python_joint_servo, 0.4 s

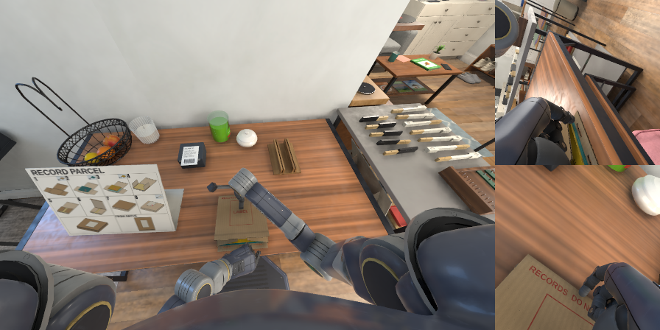R joints -4 14 -39 93 -4 -91 44, 382 -2 41, -32 0 -95, 95 -2 -32, 40, tips 16 9 118, 15 86 120, 6 43 74, -10 40 66, -22 39 59. L joints -16 -49 -22 120 14 -35 -84, 175 1 41, 46 -1 -89, 1 100 -1, 71, tips 15 13 123, 15 -103 124, 6 -44 74, -10 -40 67, -21 -39 60. Torso joints 584. Base. Camera 102 -6 710, 57 -5 -82, -9 -100 0
right.servo_j([-0.064, 0.240, -0.688, 1.621, -0.071, -1.581, 0.768])
right.gripper.move(0.040)
right.move_thumb(0.016, 0.009, 0.118)
right.move_index(0.015, 0.086, 0.120)
right.move_middle(0.006, 0.043, 0.074)
right.move_ring(-0.010, 0.040, 0.066)
right.move_little(-0.022, 0.039, 0.059)
left.servo_j([-0.275, -0.855, -0.377, 2.092, 0.244, -0.614, -1.469])
left.gripper.move(0.071)
left.move_thumb(0.015, 0.013, 0.123)
left.move_index(0.015, -0.103, 0.124)
left.move_middle(0.006, -0.044, 0.074)
left.move_ring(-0.010, -0.040, 0.067)
left.move_little(-0.021, -0.039, 0.060)
torso.move(0.584)
base.move(0.000, 0.000, 0.000)

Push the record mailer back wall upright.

right.servo_j([-0.108, 0.478, -0.591, 1.332, 0.223, -1.692, 0.702])
right.gripper.move(0.041)
right.move_thumb(0.015, 0.008, 0.118)
right.move_ring(-0.010, 0.040, 0.067)
right.move_little(-0.021, 0.039, 0.060)
left.servo_j([-0.323, -0.913, -0.389, 1.997, 0.200, -0.311, -1.536])
left.move_thumb(0.015, 0.012, 0.123)
left.move_index(0.015, -0.105, 0.124)
